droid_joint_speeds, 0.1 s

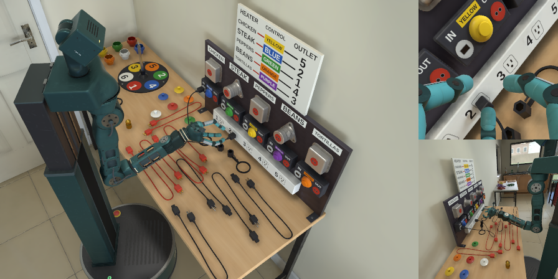R joints -22 -13 123 78 2 80, 515 129 162, 95 9 -29, -23 -39 -89, 40, tips 0 -28 152, 24 14 152, -25 14 152. Torso joints 615. Base. Camera 362 -954 1308, 6 68 -73, 100 -8 1

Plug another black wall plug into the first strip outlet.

[0.21, 0.03, -0.04, -0.11, -0.17, 0.14, 0.72, 0.000, 0.000, 0.000, 0.000, 0.000, 0.000, 0.000, 0.000, 0.000, 0.000, 0.000, 0.000, 0.00]
